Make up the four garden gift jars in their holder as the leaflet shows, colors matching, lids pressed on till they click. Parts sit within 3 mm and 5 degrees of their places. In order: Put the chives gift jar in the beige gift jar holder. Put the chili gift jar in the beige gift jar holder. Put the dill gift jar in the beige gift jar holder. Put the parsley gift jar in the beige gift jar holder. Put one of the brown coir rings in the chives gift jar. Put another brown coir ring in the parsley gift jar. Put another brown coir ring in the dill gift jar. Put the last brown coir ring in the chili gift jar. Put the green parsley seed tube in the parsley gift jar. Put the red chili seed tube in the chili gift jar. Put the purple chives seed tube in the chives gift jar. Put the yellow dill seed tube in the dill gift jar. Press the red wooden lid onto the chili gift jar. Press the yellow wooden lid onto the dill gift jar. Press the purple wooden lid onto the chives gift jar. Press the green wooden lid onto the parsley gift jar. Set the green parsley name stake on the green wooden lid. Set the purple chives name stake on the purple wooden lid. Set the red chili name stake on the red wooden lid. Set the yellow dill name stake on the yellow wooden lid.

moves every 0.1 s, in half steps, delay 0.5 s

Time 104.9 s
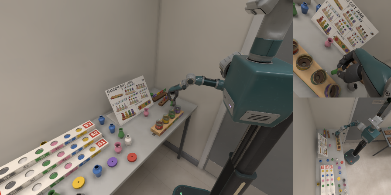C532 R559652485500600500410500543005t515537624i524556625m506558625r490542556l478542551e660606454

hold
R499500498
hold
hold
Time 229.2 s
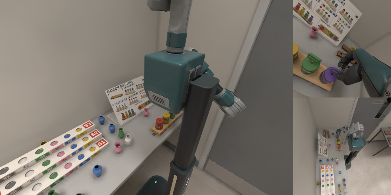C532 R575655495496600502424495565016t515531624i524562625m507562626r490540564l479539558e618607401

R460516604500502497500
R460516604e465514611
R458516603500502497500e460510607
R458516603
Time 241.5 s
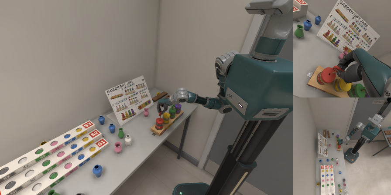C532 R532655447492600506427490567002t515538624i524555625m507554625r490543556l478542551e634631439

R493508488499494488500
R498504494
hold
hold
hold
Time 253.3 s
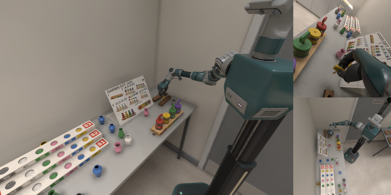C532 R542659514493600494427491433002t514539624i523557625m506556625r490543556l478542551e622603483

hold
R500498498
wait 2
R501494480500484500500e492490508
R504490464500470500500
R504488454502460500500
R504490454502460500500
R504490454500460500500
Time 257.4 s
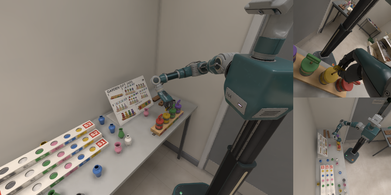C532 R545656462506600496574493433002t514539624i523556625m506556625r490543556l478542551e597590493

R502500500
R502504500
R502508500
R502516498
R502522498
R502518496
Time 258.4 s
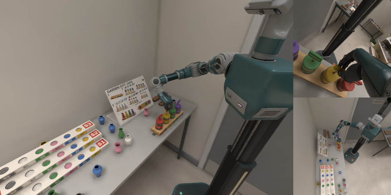C532 R545659462505600496575494435002t514539624i523556625m506556625r490543556l478542551e597591492

hold
R504498500
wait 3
Rt500509497i499495498m500495497
Rt501500500i500499500m500499500
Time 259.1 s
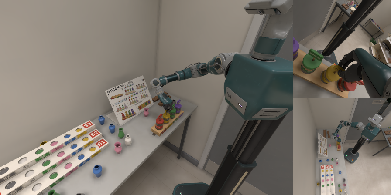C532 R545661462505600496575494435002t514539624i523556625m506556625r490543556l478542551e597593492

Rt500499500i500501500m500501500
Rt500499500i500502500m500502500
Rt500499500i500503500m500502500
Rt500498500i500503500m500503500
Rt500495500i500505500m500504500r500499502l500499503
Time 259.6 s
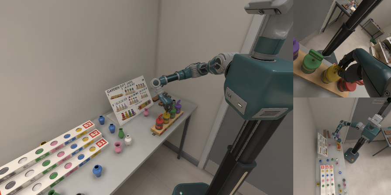C532 R545661462505600496575494435002t514539624i523556625m506556625r490543556l478542551e597592492

Rt501495500i500502500r500498506
Rr500499505l501498506
hold
R502484498i501500500r500500502l500500503
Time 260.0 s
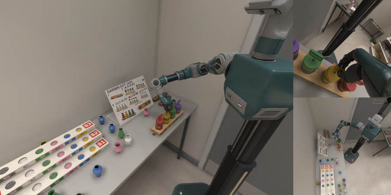C532 R545661462505600496575494435007t514537625i523558625m506558625r490543556l478542551e597592492

R502460498r500500502l500500502
R502444498r500500502l500500502e497448522
R504442498r500500502e495440524
R502456500e497454518
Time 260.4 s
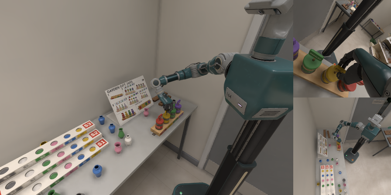C532 R545661462505600496575494435015t515532625i523562625m506562625r490541561l478540555e597592492

R502478498r500499501
R502494498r500499501
hold
Rr500500501
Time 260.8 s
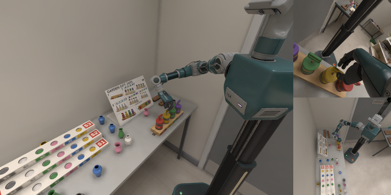C532 R545654462505600496575494435016t515531624i524562625m506562626r490541564l478540558e597588494

hold
hold
R490490509t500495500i500506500m500506500
R477478519t500489500i500511500m500511500
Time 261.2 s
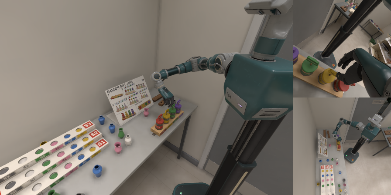C532 R545649462505600496575494435016t515531625i524562625m506562626r490540566l478540559e596582496

R464466532t500485500i500516500m500515500e474490499
R458460536t500483500i500517500m500517500e466480502
R456460536t500482500i500517500m500517500e466478502
R464466530t500482500i500517500m500518500e470486500
R475474523t500482500i500517500m500518500e478488499
R485482515t500483498i499516499m500517499e486494499
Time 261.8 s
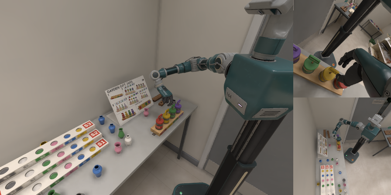C532 R542646465505600496575494435031t515524625i524570625m506570626r490540566l478540559e595582496

hold
hold
Rm500502500
hold
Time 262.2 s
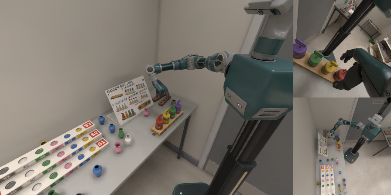C532 R533639472505600496575494434075t515502625i524592626m506592626r490540566l478540559e589579496

hold
R502498498
hold
hold
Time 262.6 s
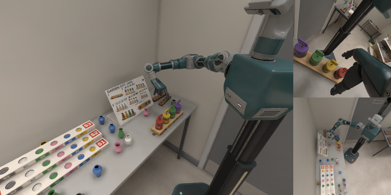C532 R532638474505600496575494434096t515488623i523605624m506606625r490540566l478540559e587578496

hold
hold
hold
hold
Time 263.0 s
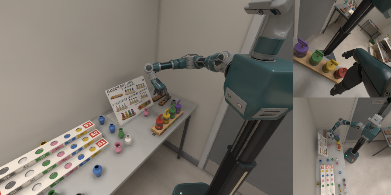C532 R532637474505600496575494434096t515488623i523605624m506607625r490540566l478540559e587578496

hold
hold
hold
hold
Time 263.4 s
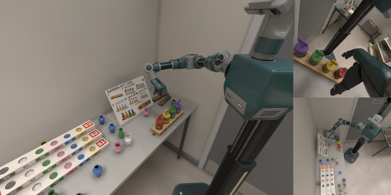C532 R532637474505600496575494434096t515488623i523605624m506607625r490540566l478540559e587578496

done
